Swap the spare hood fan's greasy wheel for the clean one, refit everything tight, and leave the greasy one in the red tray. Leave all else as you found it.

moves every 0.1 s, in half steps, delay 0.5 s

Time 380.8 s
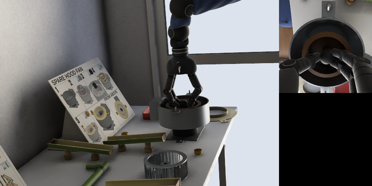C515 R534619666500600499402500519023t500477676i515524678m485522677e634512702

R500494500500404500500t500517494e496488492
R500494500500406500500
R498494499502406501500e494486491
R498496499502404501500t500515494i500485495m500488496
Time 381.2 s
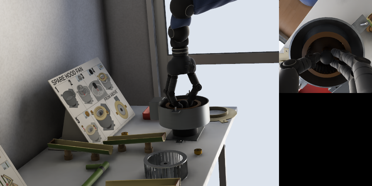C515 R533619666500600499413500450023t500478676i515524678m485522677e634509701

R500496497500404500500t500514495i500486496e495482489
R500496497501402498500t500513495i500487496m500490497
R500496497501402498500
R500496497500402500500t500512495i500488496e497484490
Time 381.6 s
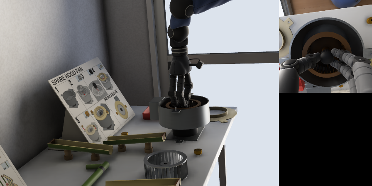C515 R533619667500600499467499406023t500478676i515524678m485523677e634506699

R500496497500402500500m500491497
R501496498502402501500t500512496
R502496497500402500500e500482490
R502496497500400500500
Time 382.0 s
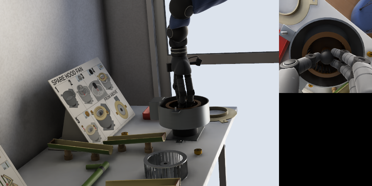C515 R532619667501600500538499408023t500478676i515524678m485523677e633502697

R502496497500400500500
R502496497500400500500e498480489
R502496497500400500500
R502496497500402500500e498478486
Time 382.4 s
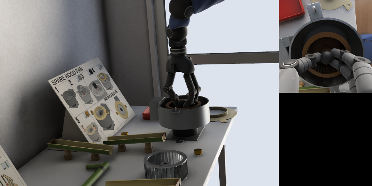C515 R532619666500600500590500457023t500477676i515523678m485523677e632497694

R501496498500400500500
R503496500500400500500i500490497
R504496498500402500500e499480484
R503496500500422500500
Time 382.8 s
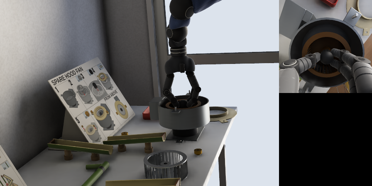C515 R532619665500600500596500530023t500477676i515523678m485522677e631493691

R501496498500458500500t500512495m500493497e500504503
R501496498500484500500t500506498i500495499m500496499e501520516
R500496500500494500500t500499500i500499500m500499500e502522518
R500496500502520501500t500499500i500502500m500502500e501522516
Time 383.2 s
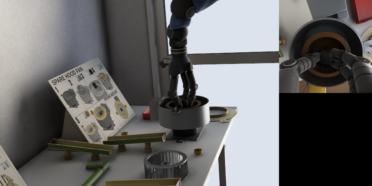C515 R533619665500600500550500586023t500477676i515523678m485522677e631488688

R498496499502562501500t500498500i500503500m500503500
R498496499500590500500t500498500i500505500m500504500
R498498499500600500500t500494500i500508500m500507500e497526515
R498498499500600500500t500493500i500506500
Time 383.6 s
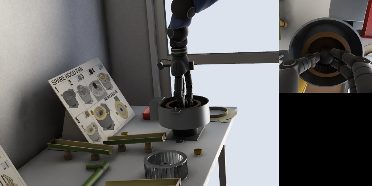C515 R533619665500600500531500595025t500476676i515523678m485522677e632489689

R501498498501600498500
R501496498501600498500t500498500e500524514
R501498498502600501500
R500498500502598501500m500501501e501522513
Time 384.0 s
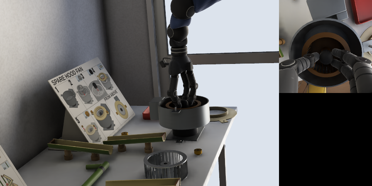C515 R532619666500600500578500563033t500472677i515528678m485526678e632494692

R502498501500596500500
R501496498500596500500
R503498500500596500500e500522510
R503496500500596500500
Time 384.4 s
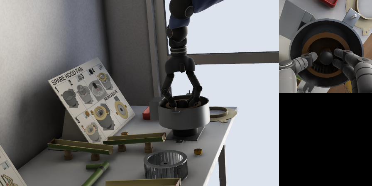C515 R532619666500600500600500493042t500467677i515532678m485531678e633499695

R502496497500596500500
R502498497501596498500e497518510
R504498498501594498500
R502496497502596501500e501518508
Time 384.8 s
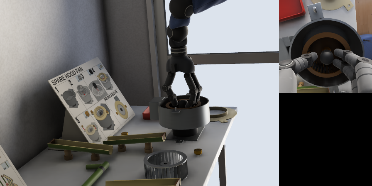C515 R532619667500600500570500428042t500467677i515532678m485532678e633503697

R504498498502596501500
R504498498500596500500e501520508
R502498497500596500500
R502496494500596500500e501516508
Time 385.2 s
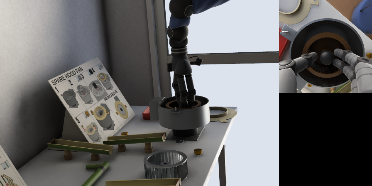C515 R533619667500600500506500400042t500467677i515532678m485532678e633506699

R502496494500594500500
R502498494500596500500
R501498496500594500500e498518506
R502496497500596500500t500503500i500497500m500497500
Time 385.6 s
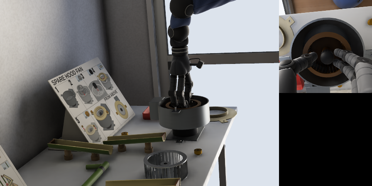C515 R533619667500600500438500422042t500467677i515532678m485532678e634510701

R502496494500596500500t500505500i500490500m500494500e498514506
R502498494502596501500t500505500i500495500
R499498494502582501500t500505500i500495500m500494500
R500498497500546500500t500505500i500499500m500494500
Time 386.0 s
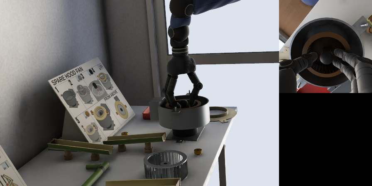C515 R533619666500600500402500481042t500467677i515532678m485532678e634513702

Rt500501500m500498500
Rt500506498i500494498m500495498
R502498497t500512495i500489496m500491496
Rt500514495i500488496m500490496
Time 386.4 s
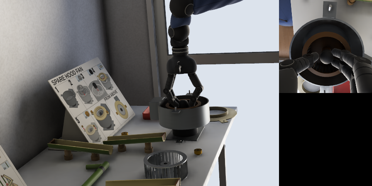C515 R534619666500600500412500547031t500472677i515526678m485526678e634516704

R502496497500496500500t500514495i500487496m500490496e500496497
R501496498500468500500t500514495i500487496m500489497e501492496
R501496498500430500500t500513495m500490497
R503496500500410500500
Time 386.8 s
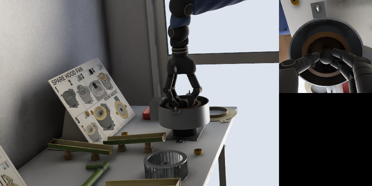C515 R533619666500600500415500552025t500475676i515524678m485522678e633516704

R503496500500406500500t500515494i500486495m500489496e502488497
R502496501501406498500t500517493i500484495m500487495
R500496500501404498500t500518493i500483495m500486495
R500496500500404500500e499490494
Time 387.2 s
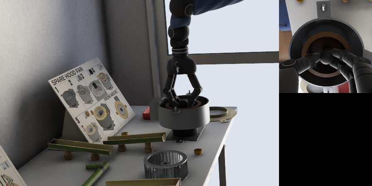C515 R533619666500600500404500529024t500476676i515524677m485522677e634515703

R500494500500404500500
R500494500500406500500t500517493
R500496500501404498500e497484493
R500496500501406498500
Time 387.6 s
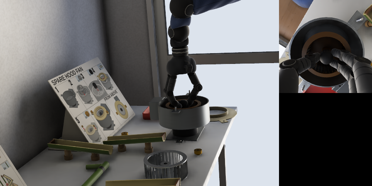C515 R533619666500600500409500459023t500477675i515524677m485521677e634512702

R498494499501406498500
R500494500500404500500t500516494i500484495m500487496e497486493
R500496500502404501500
R501496498502406501500e497484490
